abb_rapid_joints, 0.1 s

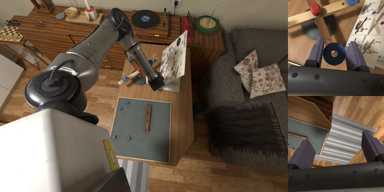R joints 89 46 -81 98 90 -98 52, 545 -251 513, 0 0 -100, 0 -100 0, 94. L joints 75 55 -125 111 33 -92 -28, 410 430 227, 22 70 -68, 96 -30 0, 45. Torso joints 543. Base. Head 66 68. Camera 183 52 907, 16 35 -92, 91 -41 0
T_ROB_R: MoveAbsJ [89.1,46.5,-81.3,98.0,90.4,-98.0,51.5], vmax, fine, tool0;
T_ROB_R: g_MoveTo 94.0;
T_ROB_L: MoveAbsJ [74.7,55.0,-124.8,110.6,32.6,-91.6,-28.4], vmax, fine, tool0;
T_ROB_L: g_MoveTo 44.6;
Set_torso [542.8];
Set_base [0.0,0.0,0.0];
Set_head [65.9,67.7];

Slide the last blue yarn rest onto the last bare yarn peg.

T_ROB_L: MoveAbsJ [73.9,55.4,-125.1,108.2,31.7,-88.9,-29.4], vmax, fine, tool0;
T_ROB_L: g_MoveTo 34.6;
Set_head [65.8,67.7];
